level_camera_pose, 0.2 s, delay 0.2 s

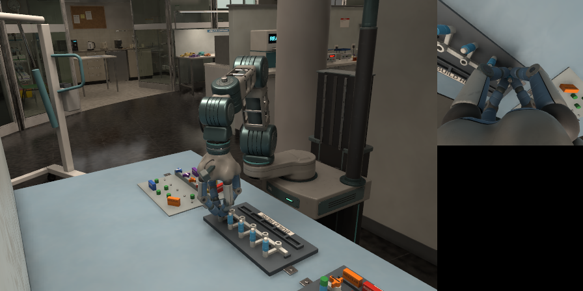R -8 451 815, 0 100 0, -44 0 90, 8, tips 0 -14 157, 14 0 158, 0 13 157, -13 0 157. Base. Camera 502, -1 32 95, 100 3 0
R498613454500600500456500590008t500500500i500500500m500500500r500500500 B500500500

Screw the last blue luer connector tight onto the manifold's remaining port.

R498613454500600500435500576016t500495500i505500500m500505500r495500500
